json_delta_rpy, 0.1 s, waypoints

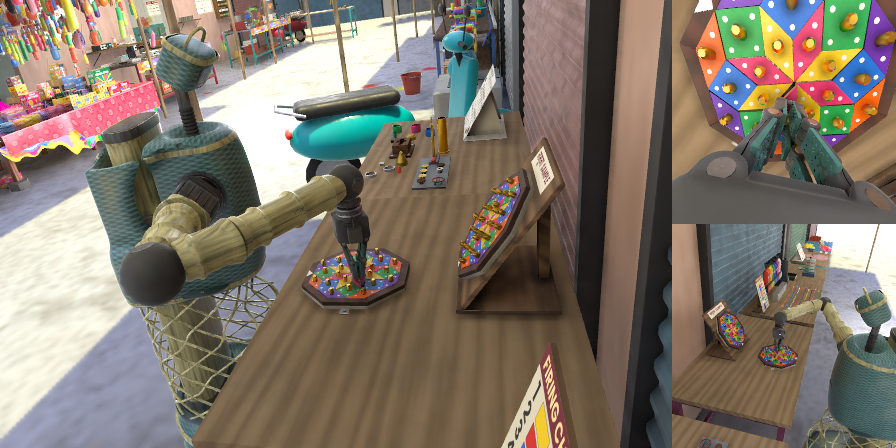R 517 -388 59, -1 0 -100, 97 24 -1, 6. Base. Camera 621 -1534 707, -11 91 -41, 99 5 -15

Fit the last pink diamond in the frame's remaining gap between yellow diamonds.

{"arm": {"position": {"x": -0.4, "y": 0.3, "z": -4.4}, "rotation": {"roll": 0.0, "pitch": 0.0, "yaw": 3.0}, "grip": 0.00}, "base": {"forward": 0.1, "left": 0.0, "turn_left": 0.0}}
